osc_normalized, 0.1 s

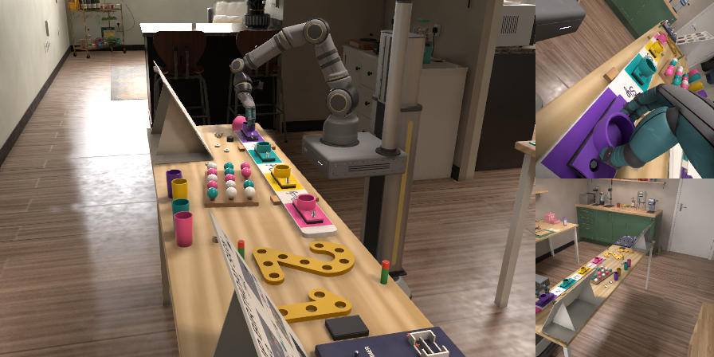R 389 -82 56, 1 1 -100, 2 100 1, 42, tips 13 10 104, 18 65 105, 4 66 105. Base. Camera 850 1777 589, -26 -89 -36, -96 27 2

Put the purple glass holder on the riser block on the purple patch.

[-0.002, 0.001, -0.012, 0.000, 0.000, 0.000, 0.31, 0.000, 0.000, 0.000, 0.000, 0.000, 0.000, 0.000, 0.000, 0.000, 0.000, 0.000, 0.000]
